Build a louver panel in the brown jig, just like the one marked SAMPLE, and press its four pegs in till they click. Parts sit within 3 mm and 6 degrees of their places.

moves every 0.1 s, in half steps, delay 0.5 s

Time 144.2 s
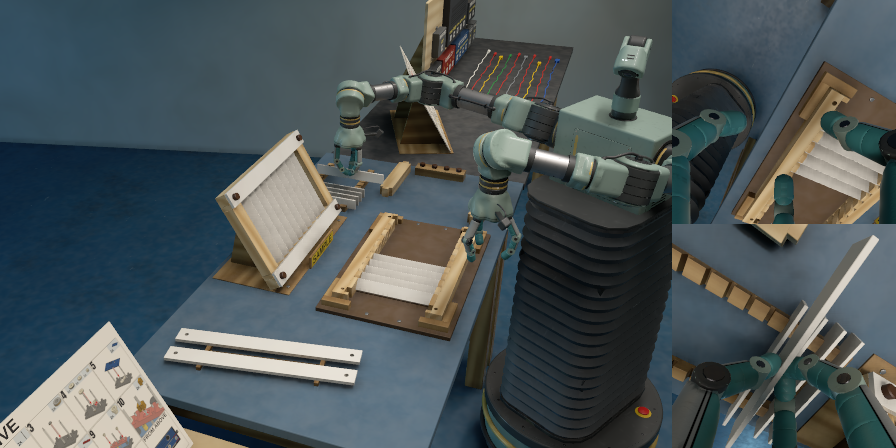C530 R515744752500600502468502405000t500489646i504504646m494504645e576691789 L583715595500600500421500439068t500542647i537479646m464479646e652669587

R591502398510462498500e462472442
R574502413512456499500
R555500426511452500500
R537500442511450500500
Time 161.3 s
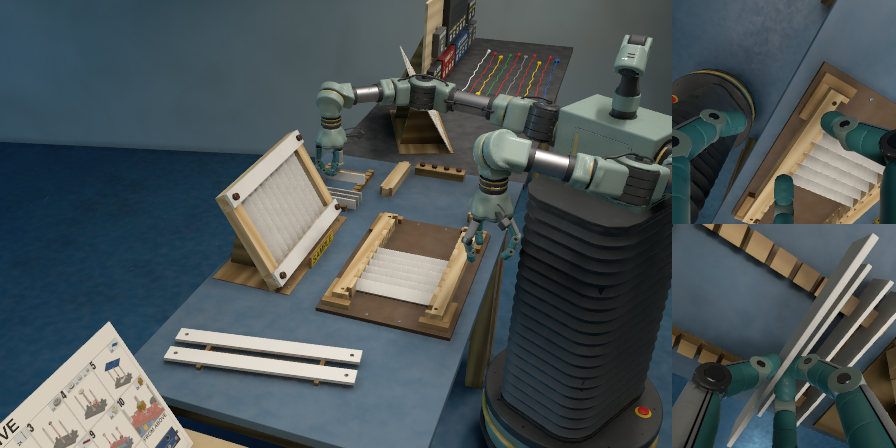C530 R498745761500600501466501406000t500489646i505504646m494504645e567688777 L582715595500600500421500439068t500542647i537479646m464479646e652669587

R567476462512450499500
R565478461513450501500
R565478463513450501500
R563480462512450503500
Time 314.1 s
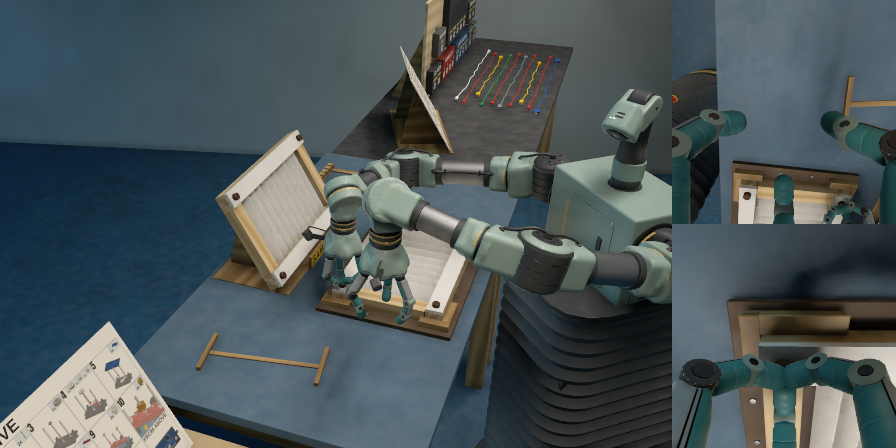C530 R504753619500600500578500563000t500494632i506504633m494504632e544704676 L523715541500600500404500471068t500542647i537479646m464479646e586668511

Rt500503499i495497497m504497498
hold
Rm504497497
Rt500502498i495498497m504498497
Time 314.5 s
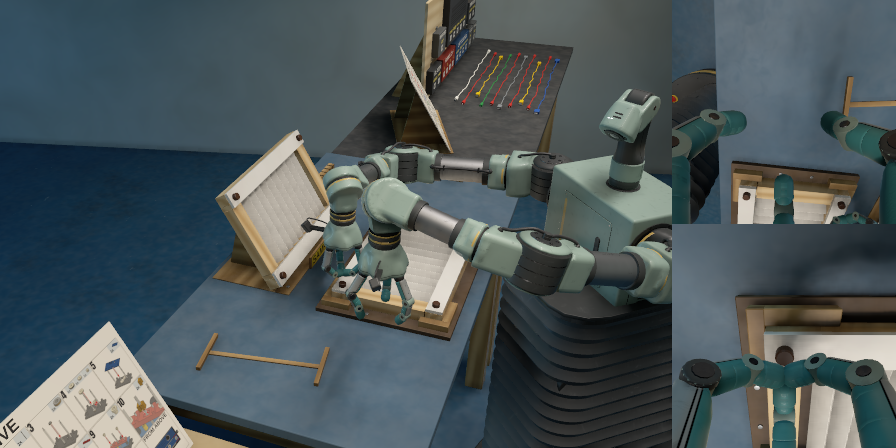C530 R505745618500600500578500563000t500493633i506504633m494504633e544699676 L523714541500600500404500471068t500542647i537479646m464479646e586668510

hold
hold
B498497495
B491488482
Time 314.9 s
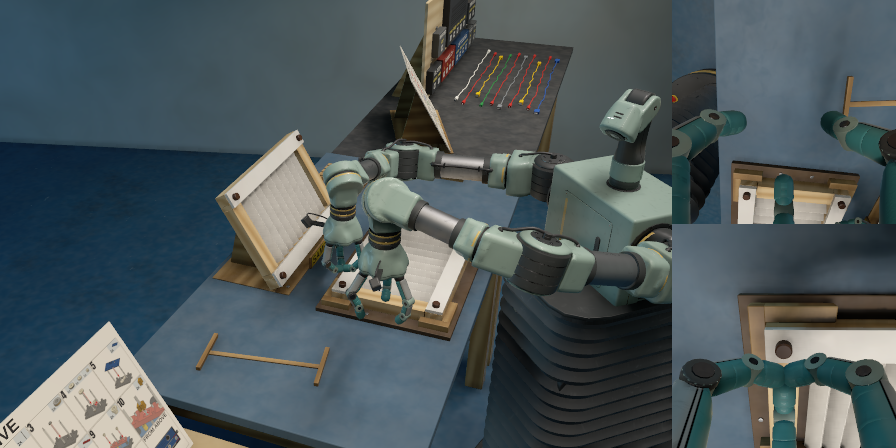C530 R504744618500600500578500563000t500493633i506504634m494504634e544698676 L523715541500600500404500471068t500542647i537479646m464479646e586668510

Ri496498496 B483477465
B475467450
Ri496498497 B470462441
B470461440
Rm503498497 B474465447
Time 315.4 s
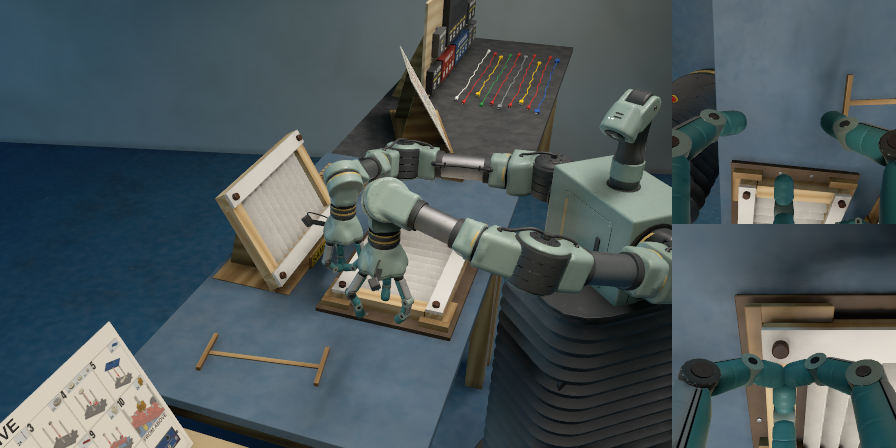C530 R505744623500600501579500561000t500493633i506504634m494504633e546698681 L522715545500600501404500473068t500542647i537479646m464479646e585668514

B480474460
B489487478
B496493488
B497485481
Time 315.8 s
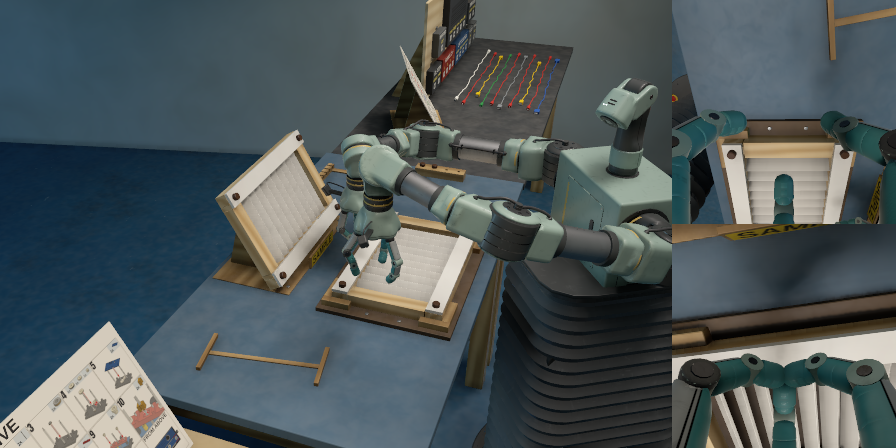C530 R517744662500600500587500549000t500493633i507504634m494504633e562698707 L522714583500600500401500487068t500542647i537479646m464479646e580668537

B494471464
B491460449
Ri496498497 B488453441
B487452440
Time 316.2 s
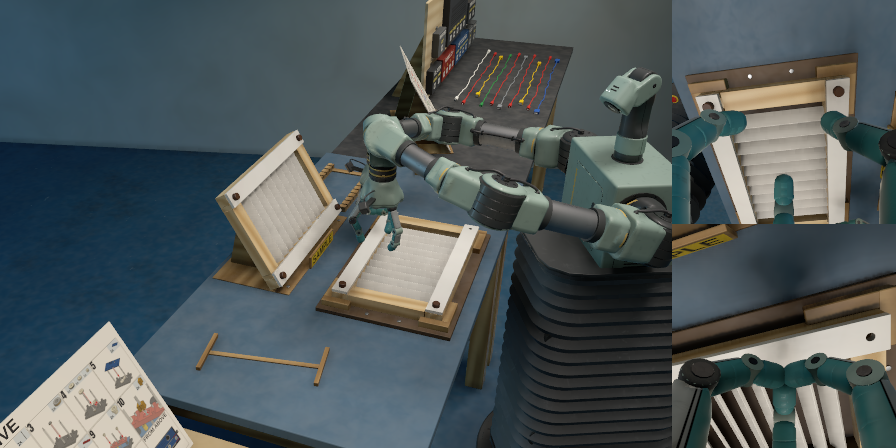C530 R528743687500600500592500540000t500493633i506504633m493504633e580698731 L525714608500600500400500497068t500542647i537479646m464479646e577668561

B489458448
B493470461
B496484479
hold
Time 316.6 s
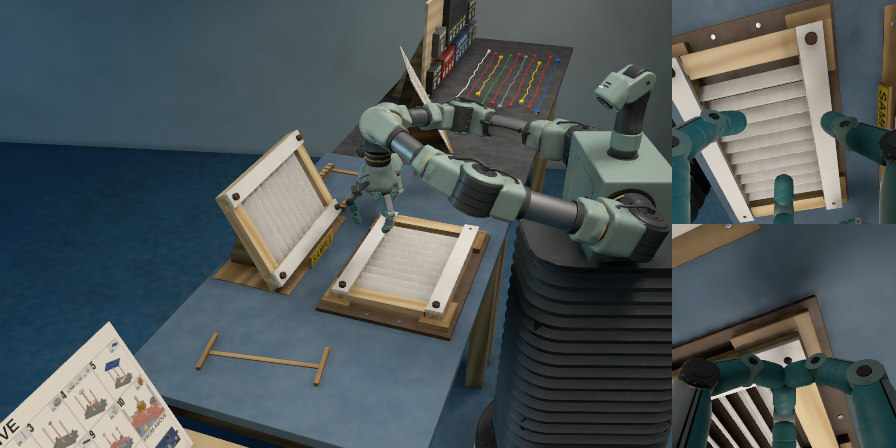C530 R540744723500600500596500527000t500493633i506504633m493504633e600698760 L526715645500600500401500511068t500542647i537479646m464479646e572668592

hold
hold
hold
Rt500501498
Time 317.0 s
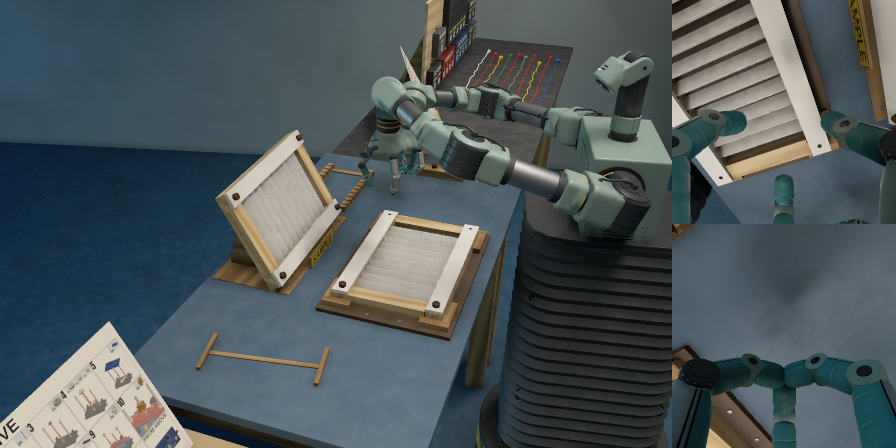C530 R556743752499600499599501515000t500493633i506504633m493504633e616698779 L533714676499600500403500523068t500542647i537479646m464479646e571668614

hold
hold
Rt500502499
hold
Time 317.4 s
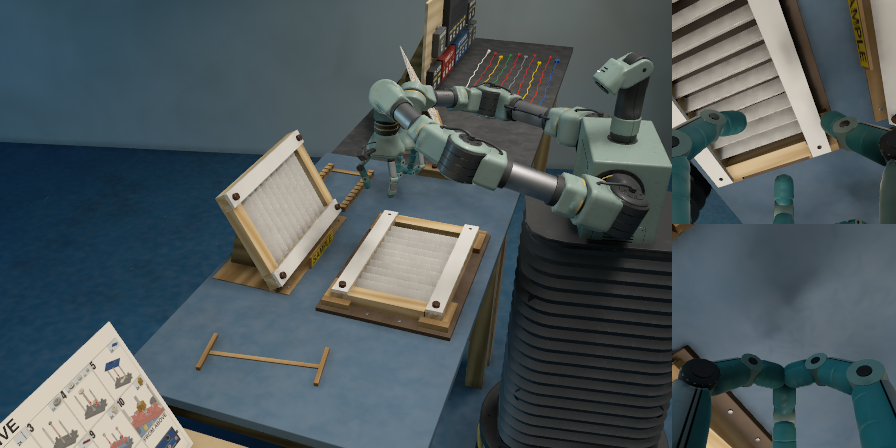C530 R555743750500600500599500515000t500493633i506504633m493504633e618698780 L532715674500600501403500523068t500542647i537479646m464479646e571668616

hold
hold
hold
hold
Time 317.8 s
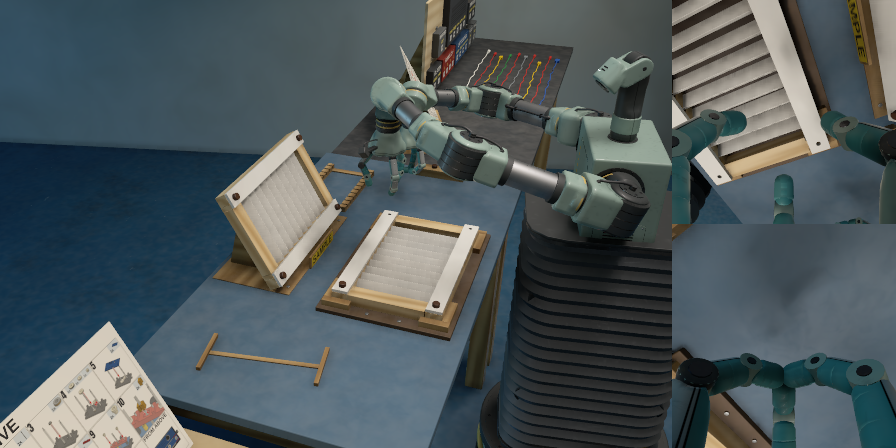C530 R556744751500600500599500515000t500492632i506504633m493504633e618698781 L533714675500600500403500523068t500542647i537479646m464479646e571668617

R509500519500506500500i497499498m503498498 L499498473
R516506542500514500500t500497500i502502499m498501499 L494498449
R526512575500524500500t500488501i510506500m490506500 L489498421
R532516595500530500500t500484501i514509500m486508500 L487498407
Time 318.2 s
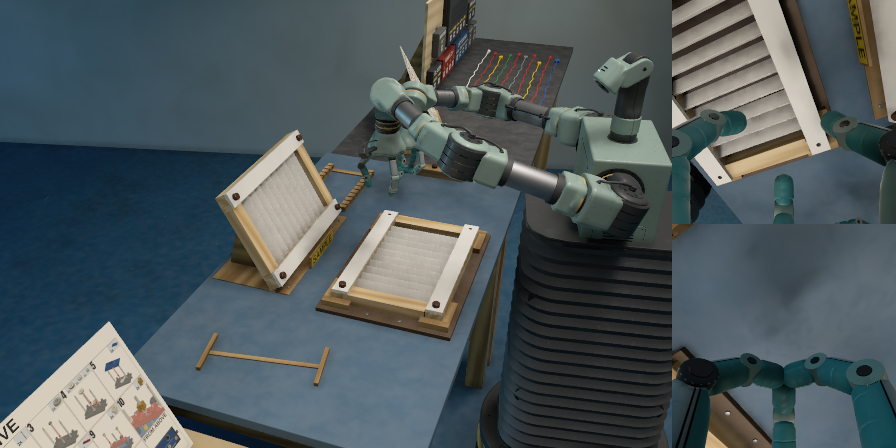C530 R555743751500600500599500515000t500492632i506504633m493504633e618698781 L533715675500600500403500523068t500542647i537479646m464479646e571668617

R538518611500536500500 L488498409
R541518619500538500500 L490498423498500499500
R541520623500538500500i503501500 L494498449
R541520625500538500500
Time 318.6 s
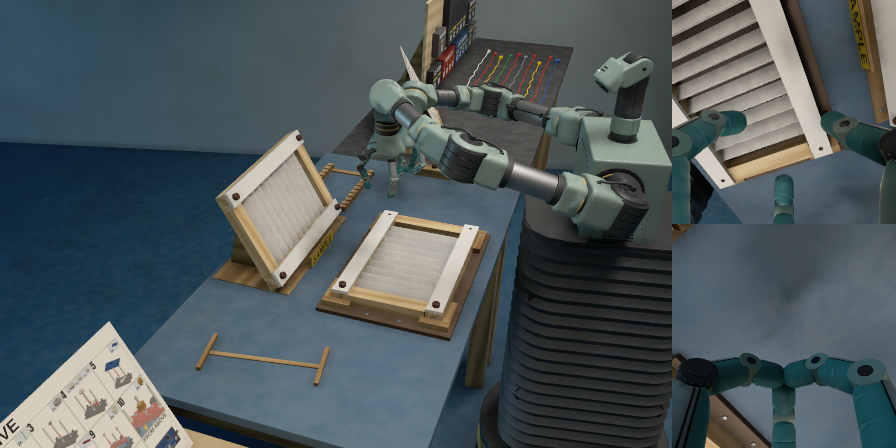C530 R557744755500600500599500511001t500491632i507504633m493504632e620698782 L532715671500600500403500523068t500542647i537479646m464479646e571668614

R540520621502538501500t500501500i500499500m501500500 L501498487
R537518613502536501500m501500500
R533514593503530499500
R525510572500522500500
